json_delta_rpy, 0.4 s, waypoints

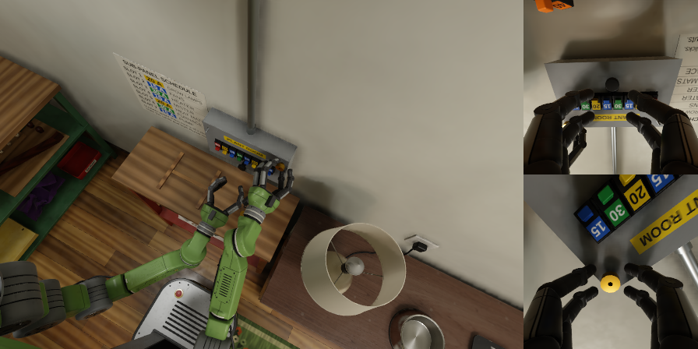R 658 -126 1164, 100 0 0, 0 80 59, 38, tips 18 -27 147, 18 27 147, -18 27 146, -18 -27 147. L 578 2 1036, 99 -2 12, 1 100 6, 46, tips 18 31 146, 18 -31 146, -18 -31 146, -18 31 147. Base. Camera 296 -211 1972, 36 14 -92, 45 -89 4

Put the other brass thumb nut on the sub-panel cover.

{"right": {"position": {"x": 0.1, "y": -0.2, "z": 0.0}, "thumb": {"thumb_x": 0.0, "thumb_y": -0.1, "thumb_z": 0.0}, "index": {"index_x": 0.0, "index_y": 0.1, "index_z": -0.1}, "middle": {"middle_x": 0.0, "middle_y": -0.2, "middle_z": -0.1}, "ring": {"ring_x": 0.0, "ring_y": -0.1, "ring_z": -0.1}}, "left": {"position": {"x": -0.9, "y": -1.2, "z": -1.7}, "rotation": {"roll": -15.2, "pitch": 4.4, "yaw": -2.4}, "grip": 0.51, "thumb": {"thumb_x": 0.0, "thumb_y": 9.0, "thumb_z": 0.0}, "index": {"index_x": 0.0, "index_y": -9.0, "index_z": 0.0}, "middle": {"middle_x": 0.0, "middle_y": -9.0, "middle_z": 0.0}, "ring": {"ring_x": 0.0, "ring_y": 9.0, "ring_z": 0.0}}}
